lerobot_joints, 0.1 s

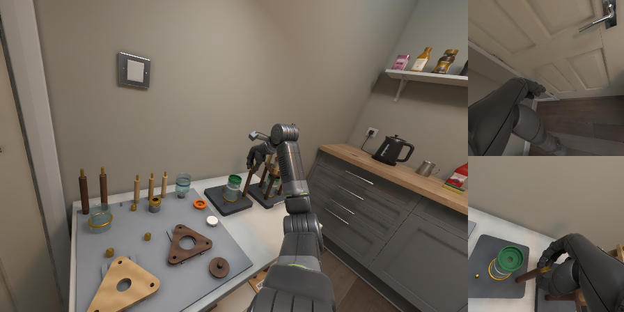R joints -9 70 80 82 48 -99 5, 278 -771 184, 1 -1 -100, 64 -77 2, 21, tips 15 29 124, 23 65 126, 6 65 126, -10 40 66, -21 39 60. L joints 124 16 -53 77 64 -115 50, 568 79 383, 0 0 -100, -100 0 0, 96, tips 15 12 123, 21 -106 124, 4 -106 125, -13 -107 122, -28 -104 102. Torso joints 129. Base. Head -68 17. Camera 162 -90 496, 27 -89 -38, -90 -37 23
{"right_j1.pos": -8.5, "right_j2.pos": 70.4, "right_j3.pos": 80.1, "right_j4.pos": 81.6, "right_j5.pos": 47.7, "right_j6.pos": -99.2, "right_j7.pos": 4.9, "right_grip.pos": 22, "right_thumb_x.pos": 15.1, "right_thumb_y.pos": 28.8, "right_thumb_z.pos": 124.2, "right_index_x.pos": 23.1, "right_index_y.pos": 64.6, "right_index_z.pos": 125.5, "right_middle_x.pos": 6.2, "right_middle_y.pos": 64.7, "right_middle_z.pos": 125.6, "right_ring_x.pos": -9.8, "right_ring_y.pos": 40.2, "right_ring_z.pos": 65.7, "right_little_x.pos": -21.3, "right_little_y.pos": 39.2, "right_little_z.pos": 59.7, "left_j1.pos": 123.6, "left_j2.pos": 16.0, "left_j3.pos": -53.4, "left_j4.pos": 77.2, "left_j5.pos": 64.0, "left_j6.pos": -114.8, "left_j7.pos": 49.7, "left_grip.pos": 100, "left_thumb_x.pos": 15.1, "left_thumb_y.pos": 12.0, "left_thumb_z.pos": 123.1, "left_index_x.pos": 21.1, "left_index_y.pos": -105.7, "left_index_z.pos": 124.2, "left_middle_x.pos": 4.0, "left_middle_y.pos": -106.2, "left_middle_z.pos": 125.3, "left_ring_x.pos": -12.5, "left_ring_y.pos": -106.9, "left_ring_z.pos": 121.5, "left_little_x.pos": -28.1, "left_little_y.pos": -104.4, "left_little_z.pos": 102.2, "t1.pos": 129.0, "forward.pos": 0.0, "left.pos": 0.0, "turn_left.pos": 0.0, "pan.pos": -68.1, "tilt.pos": 17.0}

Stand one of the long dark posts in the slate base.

{"right_j1.pos": -8.6, "right_j2.pos": 71.3, "right_j3.pos": 80.1, "right_j4.pos": 80.7, "right_j5.pos": 47.8, "right_j6.pos": -100.0, "right_j7.pos": 4.8, "right_grip.pos": 22, "right_thumb_x.pos": 14.9, "right_thumb_y.pos": 28.5, "right_thumb_z.pos": 124.0, "right_index_x.pos": 23.1, "right_index_y.pos": 64.5, "right_index_z.pos": 125.5, "right_middle_x.pos": 6.2, "right_middle_y.pos": 64.8, "right_middle_z.pos": 125.6, "right_ring_x.pos": -9.8, "right_ring_y.pos": 40.2, "right_ring_z.pos": 65.8, "right_little_x.pos": -20.6, "right_little_y.pos": 38.8, "right_little_z.pos": 59.5, "left_j1.pos": 123.6, "left_j2.pos": 16.0, "left_j3.pos": -53.4, "left_j4.pos": 77.2, "left_j5.pos": 64.0, "left_j6.pos": -114.8, "left_j7.pos": 49.7, "left_grip.pos": 100, "left_thumb_x.pos": 15.1, "left_thumb_y.pos": 12.0, "left_thumb_z.pos": 123.1, "left_index_x.pos": 21.1, "left_index_y.pos": -105.7, "left_index_z.pos": 124.2, "left_middle_x.pos": 4.0, "left_middle_y.pos": -106.2, "left_middle_z.pos": 125.3, "left_ring_x.pos": -12.5, "left_ring_y.pos": -106.9, "left_ring_z.pos": 121.5, "left_little_x.pos": -28.1, "left_little_y.pos": -104.4, "left_little_z.pos": 102.2, "t1.pos": 129.0, "forward.pos": 0.0, "left.pos": 0.0, "turn_left.pos": 0.0, "pan.pos": -68.0, "tilt.pos": 17.1}
